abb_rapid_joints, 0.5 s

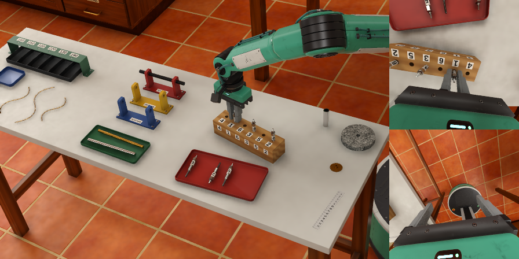R joints 108 6 -87 92 -72 94 -93, 491 97 267, 0 0 -100, 0 -100 0, 110. L joints -27 120 -6 97 118 -55 93, 488 596 73, -1 0 -100, 100 -2 -1, 14. Torso joints 563. Camera -501 1694 1398, 54 -50 -68, -75 -65 -12
T_ROB_R: MoveAbsJ [107.7,6.1,-87.0,92.2,-72.3,94.0,-92.8], vmax, fine, tool0;
T_ROB_R: g_MoveTo 110.0;
T_ROB_L: MoveAbsJ [-27.1,120.3,-5.8,97.0,117.6,-54.6,92.9], vmax, fine, tool0;
T_ROB_L: g_MoveTo 13.7;
Set_torso [562.6];

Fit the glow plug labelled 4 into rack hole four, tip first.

T_ROB_R: MoveAbsJ [107.7,6.1,-87.0,92.3,-72.3,94.0,-92.8], vmax, fine, tool0;
T_ROB_L: MoveAbsJ [-25.5,120.6,-6.3,97.3,118.0,-55.7,93.0], vmax, fine, tool0;
T_ROB_L: g_MoveTo 24.4;
